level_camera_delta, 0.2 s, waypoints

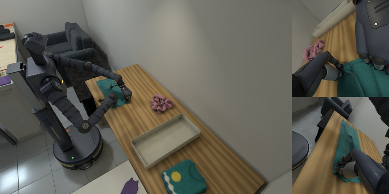R -315 1077 1007, 0 100 0, -29 0 96, 0, tips 14 40 124, 22 50 126, 2 51 125, -13 47 122, -28 49 109. L -187 1077 1077, 0 100 0, -73 0 68, 0, tips 15 -38 125, 22 -51 126, 9 -51 126, -13 -47 121, -28 -49 109. Base. Camera 1896, 0 69 72, 100 0 0

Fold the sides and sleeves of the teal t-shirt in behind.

R501490500499500500500t507537479i496478489m502490494r500500500l500500500 L500491501499500500501t506458477i497524488m496513493r500500500l500500500
